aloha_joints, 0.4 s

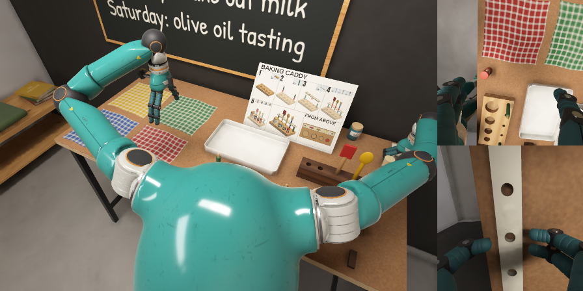R joints 81 71 -59 32 90 -84 -97, 552 -613 19, -1 -1 -100, 24 97 -1, 48, tips 0 -33 130, 12 32 130, -12 32 130. L joints 95 86 -37 116 -67 113 49, 399 291 275, -1 1 -100, 98 -18 -1, 126, tips 0 75 145, 12 -74 147, -12 -74 147. Torso joints 418. Base. Camera -271 -60 828, 68 16 -71, 23 -97 0
[1.660, 1.507, -0.649, 2.017, -1.173, 1.979, 0.859, 1.00, 0.000, 0.075, 0.145, 0.012, -0.074, 0.147, -0.012, -0.074, 0.147, 1.408, 1.234, -1.024, 0.555, 1.573, -1.468, -1.693, 0.38, 0.000, -0.033, 0.130, 0.012, 0.032, 0.130, -0.012, 0.032, 0.130, 0.418, 0.000, 0.000, 0.000]

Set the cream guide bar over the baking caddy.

[1.660, 1.506, -0.649, 2.017, -1.173, 1.979, 0.859, 1.00, 0.000, 0.075, 0.145, 0.012, -0.074, 0.147, -0.012, -0.074, 0.147, 1.395, 1.204, -1.020, 0.514, 1.568, -1.445, -1.713, 0.38, 0.000, -0.033, 0.130, 0.012, 0.031, 0.131, -0.012, 0.032, 0.130, 0.418, 0.000, 0.000, 0.000]
